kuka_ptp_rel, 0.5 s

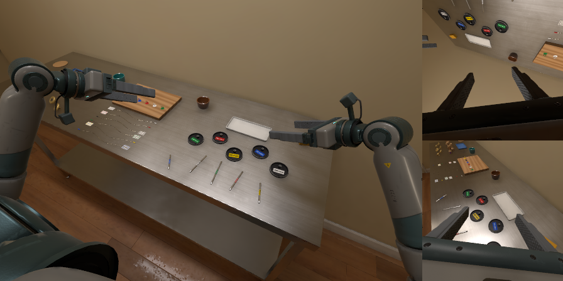R joints 42 15 -32 104 -120 74 -7, 674 48 1073, 34 77 -54, 86 -48 -14, 111. L joints -3 51 40 127 80 -81 28, 518 477 1161, 77 -34 -54, 4 87 -49, 90. Torso joints 799. Camera 127 39 1525, 62 32 -71, 45 -89 0

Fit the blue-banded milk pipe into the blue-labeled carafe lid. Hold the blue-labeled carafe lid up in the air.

R: PTP_REL {A1 6.22, A2 -3.51, A3 -7.56, A4 -16.15, A5 2.26, A6 2.27, A7 -15.78}
R: GRIP(111.0)
L: PTP_REL {A1 -4.35, A2 7.29, A3 -16.23, A4 7.58, A5 -21.24, A6 5.76, A7 -33.94}
L: GRIP(89.7)
